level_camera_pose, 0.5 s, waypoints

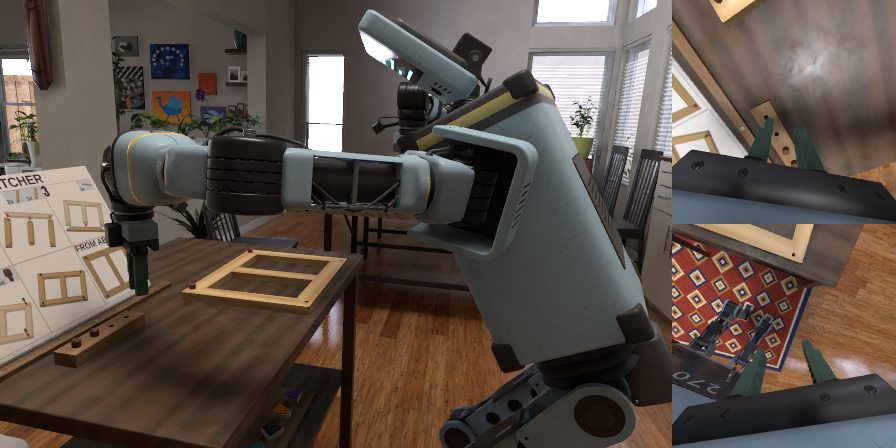R 186 150 1203, 0 100 0, -28 0 96, 50. L -337 293 801, 0 100 1, 59 1 -81, 29. Base. Camera 1201, 1 21 98, 100 -3 0
R546537551500600500472500596050 L416573450500600501559501419029 B500500500

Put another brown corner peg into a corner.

L401576425499600500571501430032
